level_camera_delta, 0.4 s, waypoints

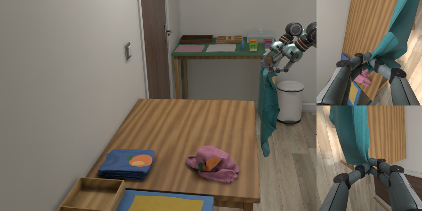R 529 611 1854, -61 78 -11, -78 -58 24, 0, tips 0 -7 146, 12 6 147, -12 7 147. L 477 530 1553, -63 73 26, 76 64 6, 0, tips 0 8 145, 12 -3 147, -12 -5 147. Base. Camera 861, -3 39 92, 100 7 0

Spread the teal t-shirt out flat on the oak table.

R501560500505497485501t500524486i500481490m500481490 L493563502494503486500t500477487i500519490m500519490 B500500500
